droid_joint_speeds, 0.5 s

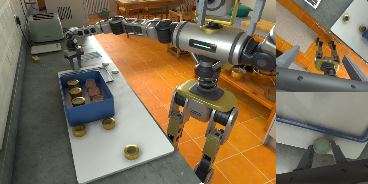R joints 66 86 -84 39 -77 78 39, 260 -743 37, 0 0 -100, 100 4 0, 42. L joints 163 21 -132 73 -28 108 -144, 370 163 480, 0 0 -100, 0 -100 0, 110. Torso joints 473. Base. Camera 878 343 615, -62 -56 -54, -67 74 -1

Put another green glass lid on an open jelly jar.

[0.25, 0.28, 0.29, 0.76, -0.35, 0.38, 0.05, 0.71, 0.00, 0.00, 0.00, 0.00, 0.00, 0.00, 0.00, 0.00, 0.000, 0.000, 0.000, 0.000]
